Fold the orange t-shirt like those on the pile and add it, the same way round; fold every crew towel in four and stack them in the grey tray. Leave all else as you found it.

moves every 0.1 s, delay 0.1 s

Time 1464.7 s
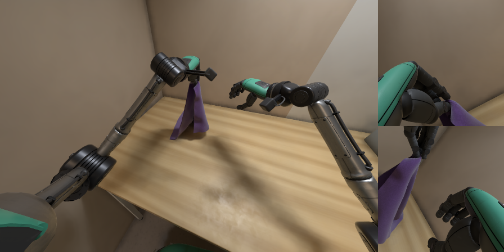C541 R545566360475585546459447574035t515522624i521572625m504572625r488573622l473575609e596582254 L507550374519581555474559423000t514461625i522445627m503451627r487453622l472451609e432576295 E511534

R499499500e519483497
Re528473496
Re529469496
Re526468496
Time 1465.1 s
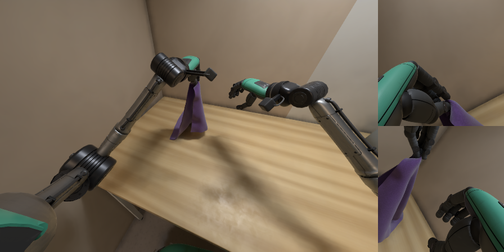C541 R545566360475585546459447574035t515522624i521572625m504572625r488573622l473575609e603576254 L507550374519581555474559423000t514461625i522445627m503451627r487453622l472451609e432576295 E511534

Re522468496
Re519468497
Re516469498
R500499499e513470498
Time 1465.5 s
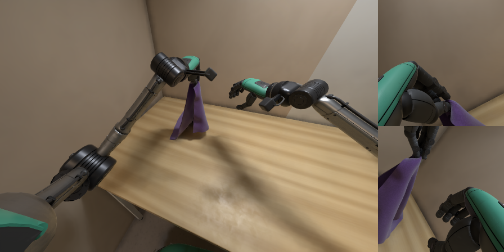C541 R545566360475585546459448574035t515522624i521572625m504572625r488573622l473575609e612562252 L507550374519581555474559423000t514461625i522445627m503451627r487453622l472451609e432576295 E511534

Re511470498
Re509470499
Re507472499
Re505472500
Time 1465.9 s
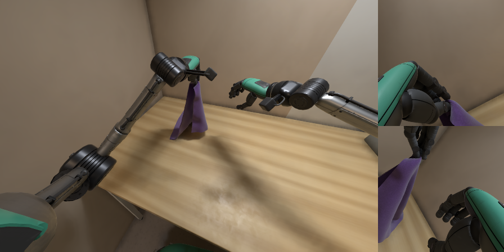C541 R545566359475585546459448575035t515522624i521572625m504572625r488573622l473575609e617550252 L507550374519581555474558423000t514461625i522445627m503451627r487453622l472451609e432576295 E511534

Rt500497500i500502500m500502500r500502500l500502500e503473500
Rt500496500i500504500m500504500r500504500l500504500
R501499499501500500500l500504500
R503502497501500501500e502499497
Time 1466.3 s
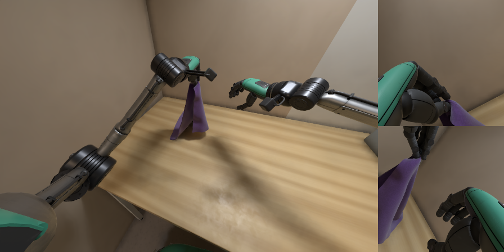C541 R545566360475585546459447574041t515519624i521575625m504575625r488575622l473577609e618541252 L507550375519581555474559423000t514461625i522445627m503451627r487453622l472451609e432576295 E511534

R505501496502501501500
R507502494
R508503492502501501500 L501498500
R510504491503502501500 L501499500500499500500
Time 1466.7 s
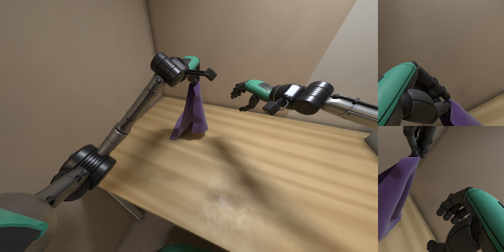C541 R547566358474584548460446574043t515518624i521576625m504576625r488577622l473579609e620541249 L507550374519581555474558423000t514461625i522445627m503451627r487453622l472451609e432576295 E511534

R512504490504503501500 L501499500
R514505488504503502500 L501499500
R516506486504503502500 L501498500501499500500
R517507486505504502500 L502499500
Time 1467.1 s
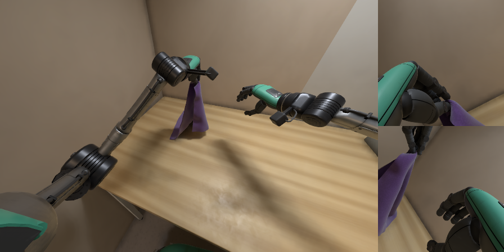C541 R553568354474580554465440572043t515518624i521576625m504576625r488577622l473579609e623544242 L507550375518581556475558423000t514461625i522445627m503451627r487453622l472451609e433576295 E511534

R517508485506504502500 L502499500500499500500
R516509485506504503500 L502499500500499500500
R515509485506505503500 L503498500500498500500
R511509487506506504500 L503498500
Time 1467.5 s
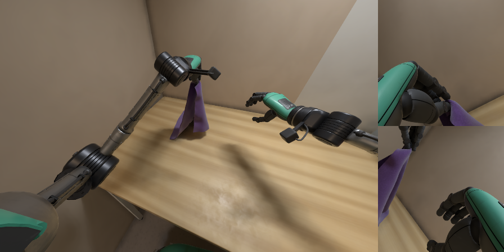C541 R560571348475575562471433569043t515518624i521576625m504576625r488577622l473579609e625549232 L508549375517581556476559423000t514461625i522445627m503451627r487453622l472451609e434576296 E511534

R507510489506506504500 L504498501500498500500
R502510491505507506500 L504498501
R500509492504509507500 L504498500500498500500
R500509492503510508500 L504498500
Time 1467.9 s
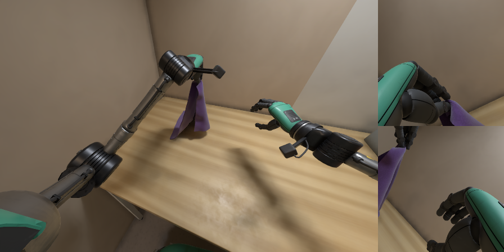C541 R562575344476569569481427566043t515518624i521576625m504576625r488577622l473579609e624558224 L510549375516581556478559422000t514461625i522446627m503451627r487453622l472451609e436575297 E511534

R500509492503509509500 L505498499501499500500
R500509493503509509500e490523490 L505498499501499500500
R499509493503510508500 L505498499500498499500
R499508493503510508500 L505498500
